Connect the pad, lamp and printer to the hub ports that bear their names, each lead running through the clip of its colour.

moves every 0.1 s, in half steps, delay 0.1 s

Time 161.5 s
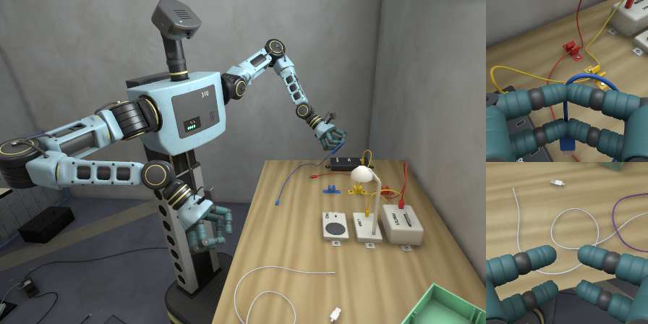C526 R474610375561574473459500409016t519484609i519516609m481516609r481484609e365554393 L584620512556557440427499431000t519505609i519494610m481494609r481506609e525529585

L500498504499498498500t500494495i500509493m500508494r500492494
hold
hold
L513500509494484487500
L527500521489468476500
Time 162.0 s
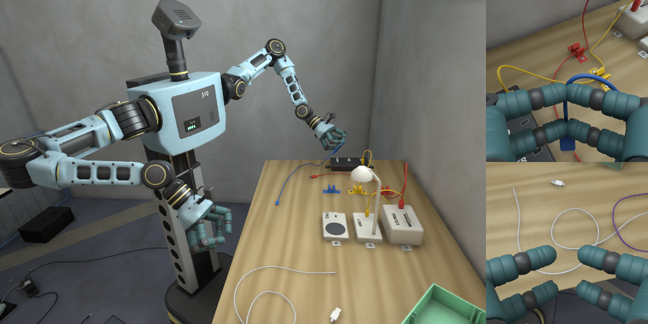C526 R474610375561574473459500409016t519484609i519516609m481516609r481484609e365555393 L584619513558556441429500430000t519505609i519494610m481494609r481506609e526528585

L534504531484458465500
L535504532483456459500t500493494i500511491m500510492r500490492
L533508533484458455500t500491493i500513490m500511491r500489491
L532508531483460453500t500490492i500514488m500513489r500487489
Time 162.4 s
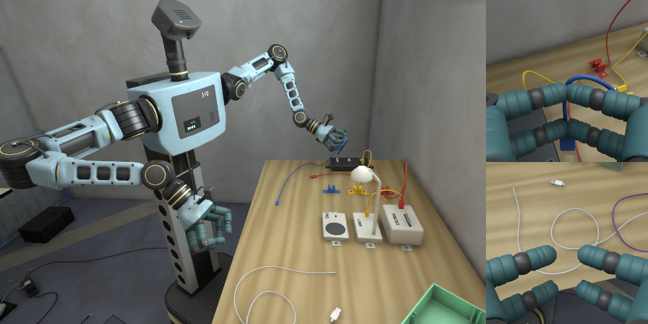C526 R474610375561574473459500409016t519484609i519516609m481516609r481484609e365555393 L590620516576541450444504417000t519505609i519494610m481494609r481506609e528536586

L529510530482462451500t500489491i500516486m500514487r500486487
L529512529481464449500t500489490i500517484m500516486r500484486
L525518526485470452500t500488489i500518483m500516485r500484485
L521522521488476459500
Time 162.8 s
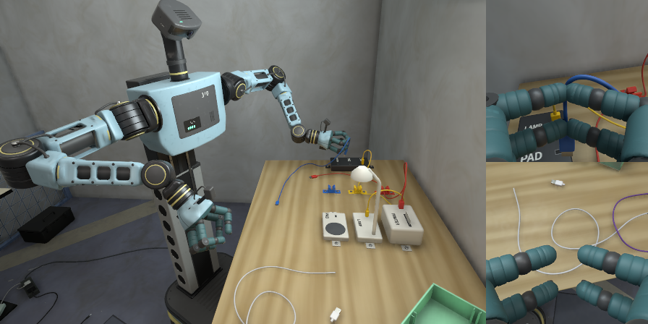C526 R474610375561574473459500409016t519484609i519516609m481516609r481484609e365555393 L596621521593514467465508406000t519505609i519494609m481494609r481506609e524561592

L513528514490482469500
L506530508493488481500
L502526504
L501520502498498496500
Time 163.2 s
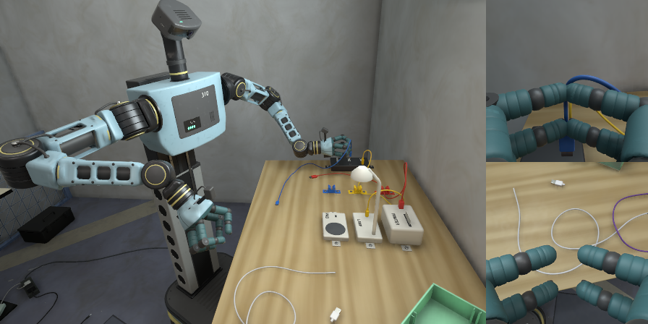C526 R474610375561574473459500409016t519484609i519516609m481516609r481484609e365554393 L600624525597493478479507403000t519505609i519494609m481494609r481506609e517582590

L498512501499500498500
hold
hold
hold
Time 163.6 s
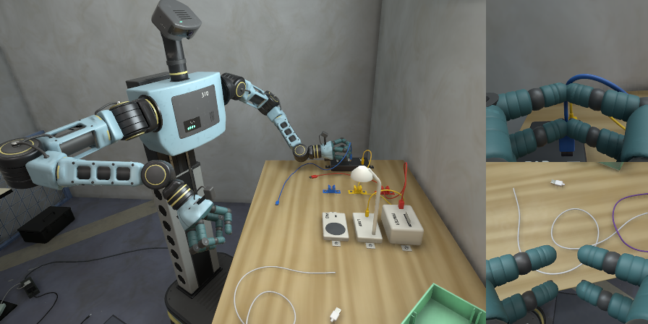C526 R474610375561574473459500409016t519484609i519516609m481516609r481484609e365555393 L600627525597491479480507402000t519505609i519494609m481494609r481506609e516585588

hold
L498500501497502499500
L497504499496502500500
L497508499493504499500
L498510496493504499500
L498512496493504499500
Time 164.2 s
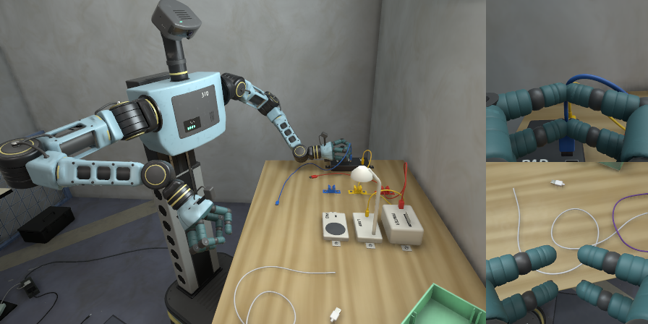C526 R474610375561574473459500409016t519484609i519516609m481516609r481484609e365555393 L600628524597490478479505402000t519505609i519494609m481494609r481506609e515586588

L497512499
L497514499497502499500
L498512501
L498512501
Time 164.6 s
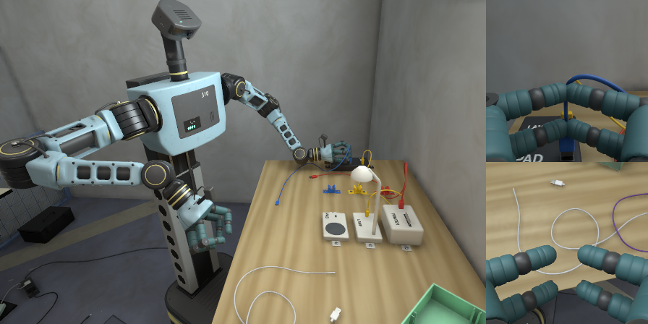C526 R474610375561574473459500409016t519484609i519516609m481516609r481484609e365555393 L599630524597489477477502403000t519505609i519494609m481494609r481506609e515588587

L498514501
L498518501
L499520503
L499520503
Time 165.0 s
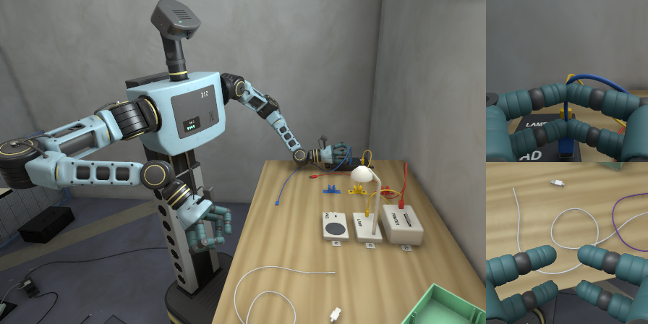C526 R474610375561574473459500409016t519484609i519516609m481516609r481484609e365554393 L599631524596488477477502403000t519505609i519494609m481494609r481506609e514589586

L499518503
hold
hold
hold
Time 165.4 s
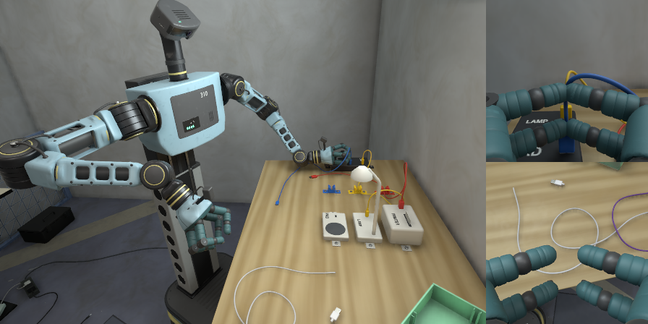C526 R473610375561574473459500409016t519484609i519516609m481516609r481484609e365554393 L599633524596488477477502403000t519505609i519494609m481494609r481505609e514590586

hold
L501512502
L501508502t500492492i500513487m500513488r500488488
L501506502t500503497i500501495m500500496r500500496
L501504502t500512499i500488499m500488500r500513500
Lt500516500i500484500m500484500r500516500
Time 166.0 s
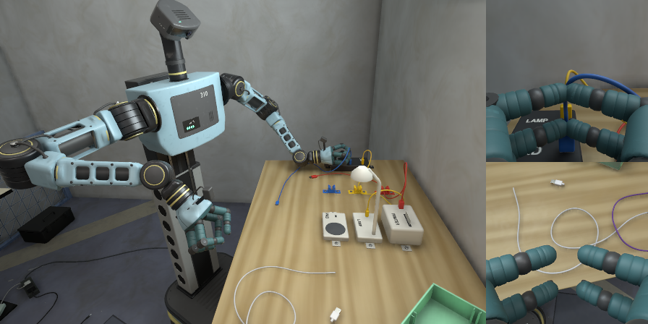C526 R474610375561574473459500409016t519484609i519516609m481516609r481484609e365554393 L599633524596488477477502403000t519506609i519494609m481494609r481506609e514590586

Lm500483502r500518502
Lm500488501r500514501
Lm500496501r500505501
Lr500500501
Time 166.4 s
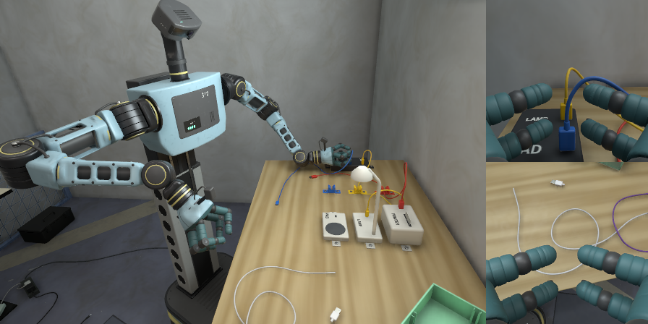C526 R474610375561574473459500409016t519484609i519516609m481516609r481484609e365555393 L600633524597489476477502403025t519521609i519480609m481478609r481522609e514590586

Lm500502500r500497500
R503500505499498498500 L495498503
R509504514501492497500 L491498504
R520508528499482494500 L480496509
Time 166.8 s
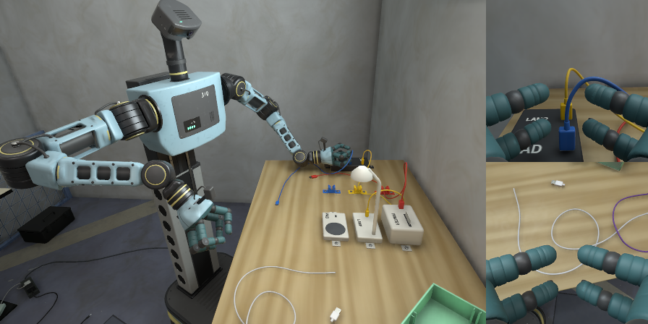C526 R474610375561574473459500409016t519484609i519516609m481516609r481484609e365554393 L599633524597489476477502403027t519522609i519478609m481478609r481522609e514590586

R531514548500470491500 L467494515
R542520567494458487500 L452486524
R550522580488446488500 L441476534
R552524589479440488500 L437460540
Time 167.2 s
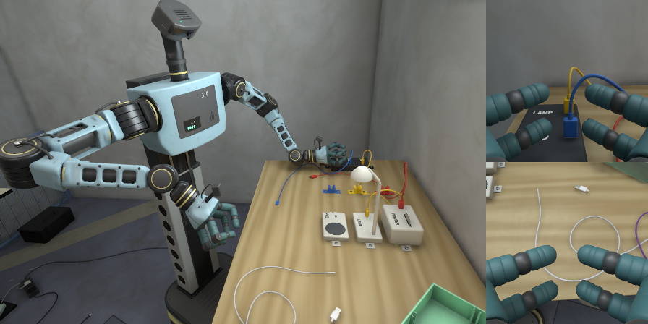C526 R479612382568571481473501404016t519484609i519516609m481516609r481484609e368554391 L595632526597489477477502403027t519522609i519478609m481478609r481521609e513587589

R550524589471438489500e552500474 L440444541500500500500e506450523
R545524589463440491500e553510476 L454430534500498504500e544384519
R540522587459442492500 L469422523502496514500
R536520587455444494500 L487424510504496527500
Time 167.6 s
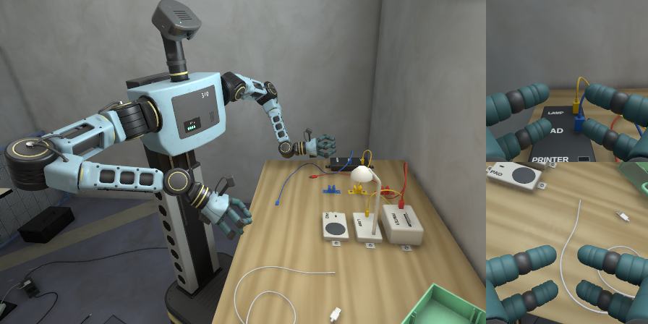C526 R489616399576565497510483402016t519484609i519516609m481516609r481484609e376553387 L584623533597491477477501403027t519522609i519478609m481478609r481521609e515575595

R532520584454446495500e562520482 L504436498504494542500
R529522588450448497500e564522482 L513446490502496552500
R528522590450450497500e568530484 L516452491500498562500
R526522596449452499500e580534487 L513458494496506563500
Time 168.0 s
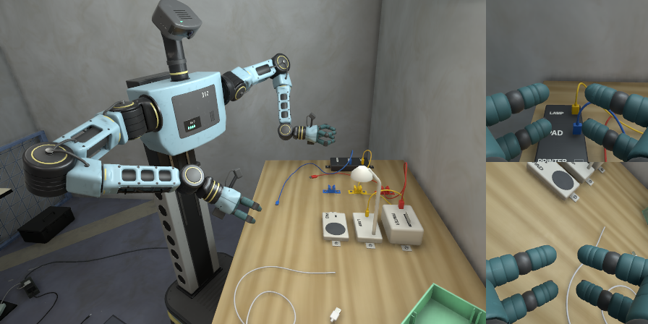C526 R495620413577564503539457418016t519484609i519516609m481516609r481484609e386556383 L585613533596515478478498402027t519522609i519478609m481478609r481521609e530543586

R527522602448452502500e583550493 L507460497490512564500
R527524611447454505500e591568502 L499466498486520559500
R528528619449456508500e603582514 L491472500479528556500
R530530627453460513500e626576526 L486480502477532546500
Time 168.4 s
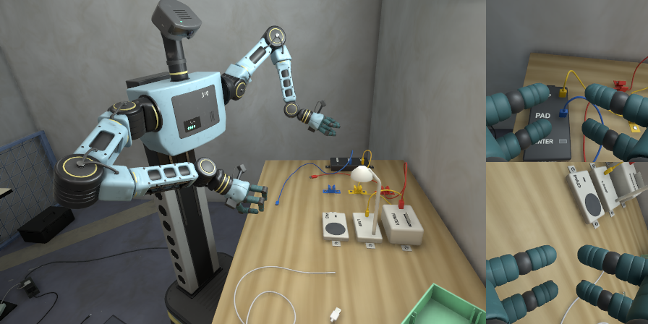C526 R499624428576565504556439444016t519484609i519516609m481516609r481484609e400564382 L586609531585543470474485405027t519522609i519478609m481478609r481521609e525515575

R532532633458464519500e650560539 L480486505477534537500
R535536634464470527500 L478494506479530527500
R537538633471478538500e683514577 L477500502482528517500
R536536626481486549500e678500594 L475504498485526511500e460554567
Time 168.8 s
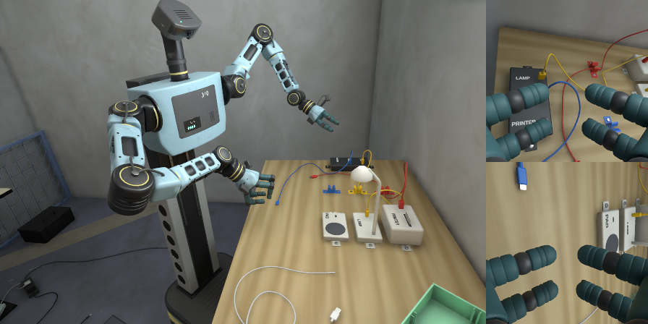C526 R506631452566575502574436477016t519484609i519516609m481516609r481484609e423575387 L583606531565555447462464415027t519522609i519478609m481478609r481521609e513512585

R536534616486496557500 L471506494487526506500e477538541
R532530602495504562500 L465508485493528503500e494520516
R528524586501510565500 L461510476502530499500e508504498
R524520571507514563500 L465512468515528495500e510504498
